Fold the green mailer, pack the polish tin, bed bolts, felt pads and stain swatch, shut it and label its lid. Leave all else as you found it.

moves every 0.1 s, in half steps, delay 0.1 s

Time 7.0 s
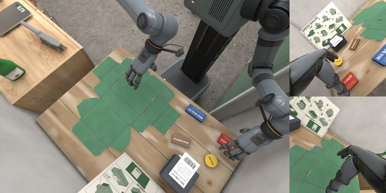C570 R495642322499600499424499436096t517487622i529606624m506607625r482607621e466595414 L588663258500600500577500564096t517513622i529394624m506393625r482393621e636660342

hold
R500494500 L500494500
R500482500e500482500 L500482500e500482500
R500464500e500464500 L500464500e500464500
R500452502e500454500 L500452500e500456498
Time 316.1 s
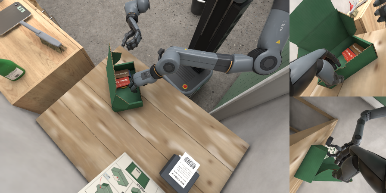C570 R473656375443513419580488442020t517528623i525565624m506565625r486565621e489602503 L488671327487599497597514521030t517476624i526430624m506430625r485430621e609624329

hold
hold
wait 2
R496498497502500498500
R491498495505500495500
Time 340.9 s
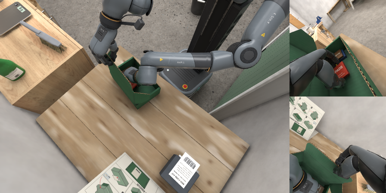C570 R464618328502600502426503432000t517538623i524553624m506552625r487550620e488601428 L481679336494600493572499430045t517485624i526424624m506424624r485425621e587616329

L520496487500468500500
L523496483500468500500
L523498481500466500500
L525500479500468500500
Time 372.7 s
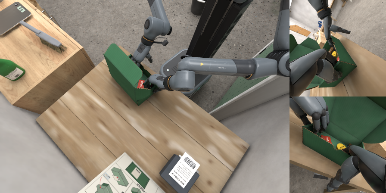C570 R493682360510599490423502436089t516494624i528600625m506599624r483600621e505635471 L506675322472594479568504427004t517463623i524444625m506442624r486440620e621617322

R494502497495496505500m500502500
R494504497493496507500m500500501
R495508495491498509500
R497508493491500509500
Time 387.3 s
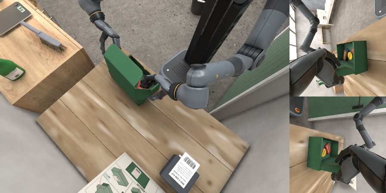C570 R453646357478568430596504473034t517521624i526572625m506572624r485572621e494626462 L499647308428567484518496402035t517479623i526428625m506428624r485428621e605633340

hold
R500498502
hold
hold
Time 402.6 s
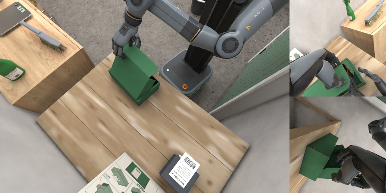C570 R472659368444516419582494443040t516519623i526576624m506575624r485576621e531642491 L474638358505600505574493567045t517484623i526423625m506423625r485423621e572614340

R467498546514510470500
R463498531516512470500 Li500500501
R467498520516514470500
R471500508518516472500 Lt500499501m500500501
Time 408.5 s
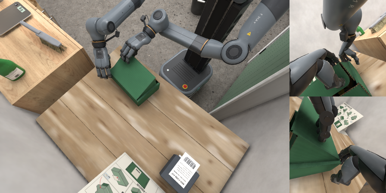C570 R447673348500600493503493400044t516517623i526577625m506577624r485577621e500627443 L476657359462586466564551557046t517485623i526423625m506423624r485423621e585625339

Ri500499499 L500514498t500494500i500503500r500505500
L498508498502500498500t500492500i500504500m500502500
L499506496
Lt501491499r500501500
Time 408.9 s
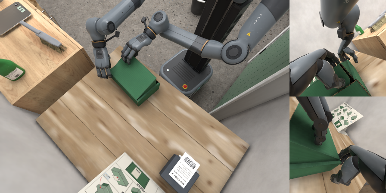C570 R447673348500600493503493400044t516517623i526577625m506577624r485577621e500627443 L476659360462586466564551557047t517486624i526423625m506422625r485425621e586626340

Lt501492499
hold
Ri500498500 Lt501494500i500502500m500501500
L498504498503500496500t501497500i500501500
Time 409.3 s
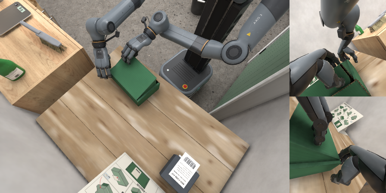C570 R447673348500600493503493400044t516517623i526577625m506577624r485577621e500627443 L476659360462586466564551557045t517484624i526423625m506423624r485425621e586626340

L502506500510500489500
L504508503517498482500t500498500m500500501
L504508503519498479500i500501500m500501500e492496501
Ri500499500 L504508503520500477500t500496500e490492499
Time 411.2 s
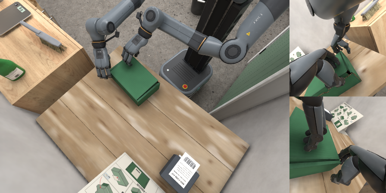C570 R447673348500600493503493400044t516517623i526577625m506577624r485577621e500627443 L478662362487599488573517566042t517483624i526423625m506426624r485423621e583625341

L500506500514500484500
L500506502512500488500m500499500
Lm500499500
L500504502502500498500
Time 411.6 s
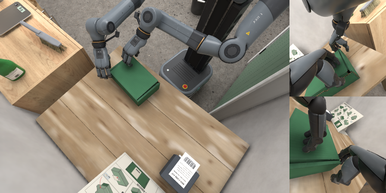C570 R447673348500600493503493400044t516517623i526577625m506577624r485577621e500627443 L479663362496600497574505567044t517483624i526423625m506423625r485423621e582625342

L500502500
hold
L500502500
L500506500
L500510500
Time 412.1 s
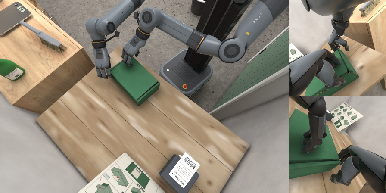C570 R447673348500600493503493400044t516517623i526577625m506577624r485577621e500627443 L479663362497600497574504567044t517483624i526423625m506423624r485423621e582625342

L500512500i500499500
L500512500
L500512500
L500512500
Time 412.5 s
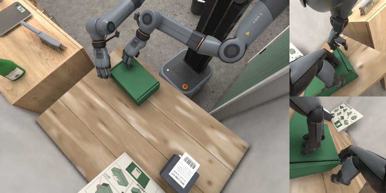C570 R447673348500600493503493400044t516517623i526577625m506577624r485577621e500627443 L479666362497600498574504567044t517483624i526423625m506423625r485423621e582625342

L500510500
L500512500
hold
hold
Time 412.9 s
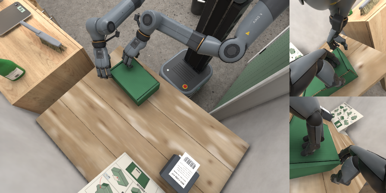C570 R447673348500600493503493400044t516517623i526577625m506577624r485577621e500627443 L479666362496600497574505567043t517483624i526424625m506423624r485423621e582625342

L500500500
hold
L498502500i500499500
hold
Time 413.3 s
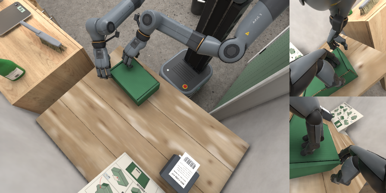C570 R447673348500600493503493400044t516517623i526577625m506577624r485577621e500627443 L479666362497600497574504567044t517483624i526423625m506423624r485423621e582625342

L500502500
hold
R492486501 L500486498t500495500i500505500m500505500r500505500
R477460505 L502458498
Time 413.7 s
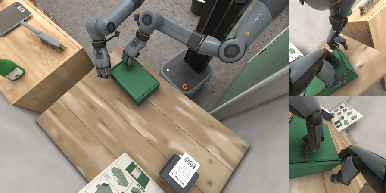C570 R447673348500600493503493400044t516517623i526577625m506577624r485577621e500627443 L479666362497600498574504567044t517483624i526423625m506423625r485423621e582625343

R468442514 L507434497t500495500m500505500r500505500
R466438523 L513430494t500499500i500501500m500501500r500503500
R473446536502494500500 L513446494t500494499i500503500m500502500
R480458544508482501500 L507474497t500498500i500502500m500502500
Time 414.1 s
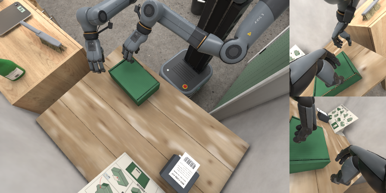C570 R441661352500600493503493400044t516517623i526577625m506577624r485577621e496624444 L481653361497600498574504567034t517478624i526428625m506428625r485429621e582624340

R485472548512472504500 Lt500495499i500502500
R491482547512466504500 Lt501490498i500506499m500504499
R495488546514466502500 Lt500501500i500501500m500501500
R497490546514466502500
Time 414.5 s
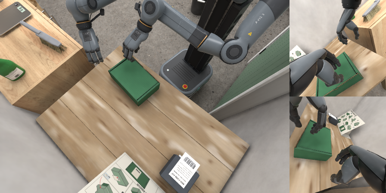C570 R438656362498600501524501403044t516517623i526577625m506577624r485577621e491619447 L481651361497600498574504567023t517471623i525432624m506431624r485429621e582623340

R498490540512470502500
R497492532510476501500 Lm500499500
R499496520508484501500 Li500499500
hold
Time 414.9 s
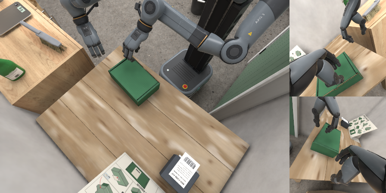C570 R437654370496600508543509410044t516517623i526577625m506577624r485577621e487615448 L481651361497600498574504567029t517476623i526431624m506431624r485429621e582623340

hold
hold
L500498500
L493494495501500504500
L482488487505500511500
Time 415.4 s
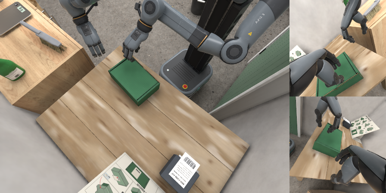C570 R437654371496599510545511411044t516517623i526577625m506577624r485577621e487615448 L481651361497600498574504567030t517476623i526430624m506430624r485429621e582623340

L469480475508500517500e508508503
L461472460509500523500e513516510
L455464445508500531500e516520514
L454458425507498537500e520524515
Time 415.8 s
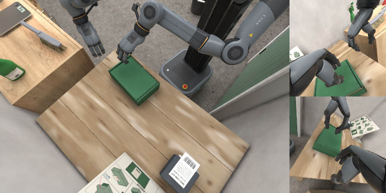C570 R437654371496599509545510411044t516517623i526577625m506577624r485577621e487614448 L472645353479598504573513567030t517476623i526430624m506430624r485429621e584626341

L460454401504496543500e524528518
L471452375499494546500e529530520
L489456353493490546500e531530525
L514466334488486545500e535532527
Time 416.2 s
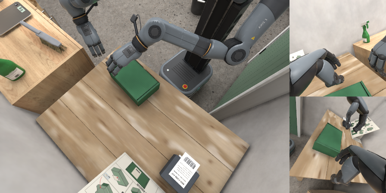C570 R437654371496599509545510411044t516517623i526577625m506577624r485577621e487615448 L464635331453588504565531570030t517476623i526430624m506430624r485429621e588630344

L542480322480484542500e538534530
L573496316475482537500e542534532
L601512318469478530500e544532535
L627530330465478521500e543530538
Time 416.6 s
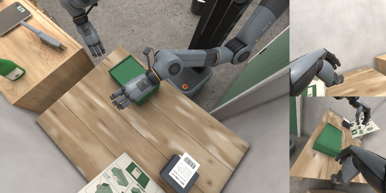C570 R437654371496599509545510411044t516517623i526577625m506577624r485577621e487615448 L474631292431571486544557569030t517476623i526430624m506430624r485429621e596636349

L647546351464478513500
L660558371463478507500
L662564398465482501500
L661570422468484495500
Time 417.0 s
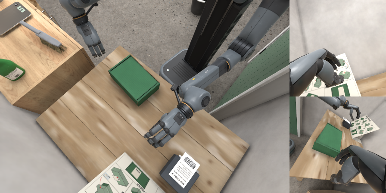C570 R437654371496599509545510411044t516517623i526577625m506577624r485577621e487614448 L505641261430557458529577557030t517476623i526430624m506430624r485429621e605642357

L653568445471486492500
L640564466475490488500e530512531
L622556479481492489500e522510527
L600548490485494490500e519508523
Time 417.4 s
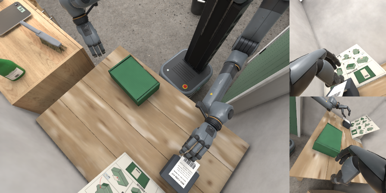C570 R437654371496599510545510411044t516517623i526577625m506577624r485577621e487614448 L538655249438552441530585543030t517476623i526430624m506430624r485429621e613645363

L575534497489496492500e516504516
L551524499493498495500e510502512
L524512499
L508506499498500498500
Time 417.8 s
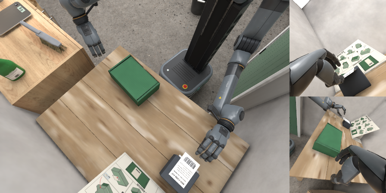C570 R437654371496599510545511411044t516517623i526577625m506577624r485577621e487614448 L552661248442550436533587537030t517476623i526430624m506430624r485430621e617646367

L502500500
hold
hold
L493512493
L486526486502498500500
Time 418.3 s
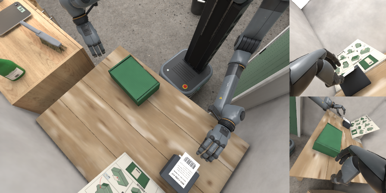C570 R437654371496599510545511411044t516517623i526577625m506577624r485577621e487615448 L553662248442550436534587537030t517476623i526430624m506430624r485429621e617646367

L482532481
L479526479
L477514475
L478506473500500500500
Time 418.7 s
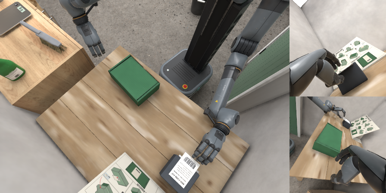C570 R437654371496599510545511411044t516517623i526577625m506577624r485577621e487615448 L549668244442550436533586538030t517476623i526430624m506430624r485429621e612645363

L481502477
L486500484
L491500493
hold
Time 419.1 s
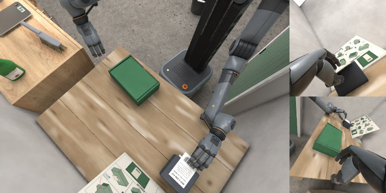C570 R437654371496599510545511411044t516517623i526577625m506577624r485577621e487615448 L545669239442550436533587538030t517476623i526430624m506430624r485429621e607643357

hold
L502500500
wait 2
Lt500495500i500504500m500505500r500505500
hold
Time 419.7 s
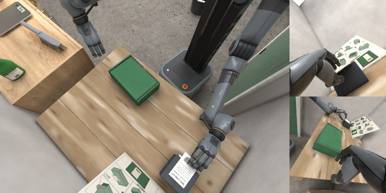C570 R437654371496599510545511411044t516517623i526577625m506577624r485577621e487615448 L545668239442550435533586538030t517476623i526430624m506430624r485429621e607642357

Li500504500r500505500
Lt500496500i500504500m500505500r500505500
Lt500496500i500504500m500505500r500505500
Li500504500r500505500
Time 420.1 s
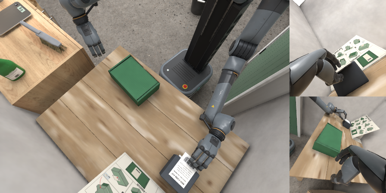C570 R437654371496599510545511411044t516517623i526577625m506577624r485577621e487615448 L545668239442550435533586538020t517471623i525435625m506435624r486435621e607642357

Lt500496500i500505500m500505500r500505500
Lt500496500i500505500m500505500r500505500
Lt500496500i500505500m500505500r500505500
Lt500496500i500505500m500505500r500505500
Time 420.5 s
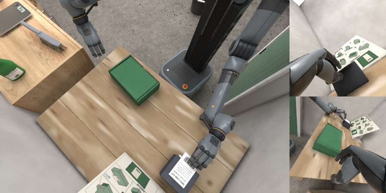C570 R437654371496599510545511411044t516517623i526577625m506577624r485577621e487615448 L545668239442550435533586538008t517466624i525441625m506442625r486442621e607642357

Lt500496500i500505500m500501500r500505500
Lt500496500i500505500m500499500r500504500
Lt500499500i500501500m500502500r500504500
Lt500496499i500503499m500504499r500501499
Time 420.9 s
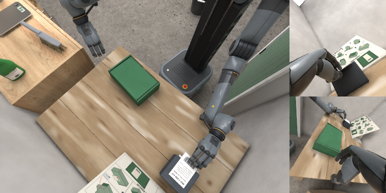C570 R437654371496599509545510411044t516517623i526577625m506577624r485577621e487615448 L545668239442550435533587538003t517463624i524444625m506443625r487447621e607642357

Lt501492497i500505498r500502499
Lt501489496i500506497m500504498r500503499
Lr500502499
Lt501492497
